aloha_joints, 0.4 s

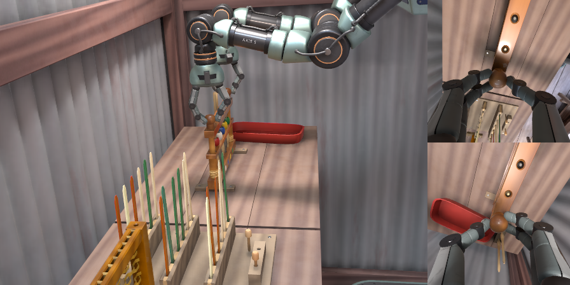R joints 40 -11 64 -9 -104 -19, 611 -144 217, 0 0 -100, 92 40 0, 21, tips 0 -21 145, 12 16 146, -12 17 146. L joints 41 -11 62 -9 -104 18, 611 141 218, -1 0 -100, -98 -22 1, 20, tips 0 19 145, 12 -19 146, -12 -16 146. Torso joints 857. Base. Camera 349 1373 613, 19 -92 -35, -98 -18 -7
[0.712, -0.199, 1.090, -0.153, -1.813, 0.315, 0.16, 0.000, 0.019, 0.145, 0.012, -0.019, 0.146, -0.012, -0.016, 0.146, 0.699, -0.193, 1.109, -0.153, -1.808, -0.327, 0.16, 0.000, -0.021, 0.145, 0.012, 0.016, 0.146, -0.012, 0.017, 0.146, 0.857, 0.000, 0.000, 0.000]

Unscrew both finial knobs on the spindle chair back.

[0.720, -0.204, 1.077, -0.160, -1.805, 1.221, 0.04, 0.000, -0.011, 0.129, 0.012, 0.004, 0.136, -0.012, 0.004, 0.137, 0.705, -0.190, 1.102, -0.146, -1.809, -1.218, 0.04, 0.000, 0.008, 0.131, 0.012, -0.005, 0.137, -0.012, -0.005, 0.136, 0.858, 0.000, 0.000, 0.000]
